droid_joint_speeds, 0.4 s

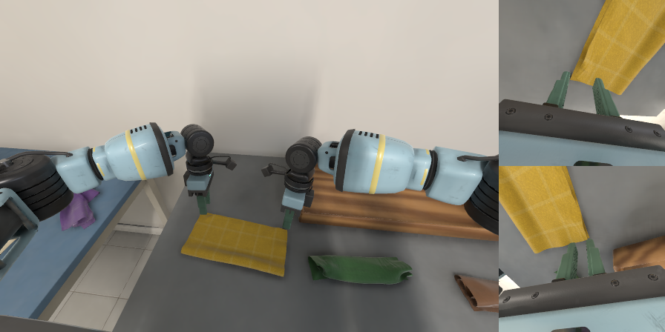R joints 111 20 -103 86 104 -79 -13, 473 -61 51, -22 6 -97, 95 -22 -23, 16. L joints 100 34 -87 86 92 -94 -32, 500 186 49, -23 -2 -97, -97 -11 23, 38. Torso joints 452. Base. Head 7 41. Camera 170 10 515, 74 9 -66, 12 -99 0

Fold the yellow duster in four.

[0.14, 0.22, 0.00, 0.36, -0.14, -0.02, -0.03, 0.86, 0.05, 0.20, -0.01, 0.34, -0.09, 0.16, 0.80, 0.66, -0.001, 0.000, 0.000, 0.000, 0.00, 0.00]
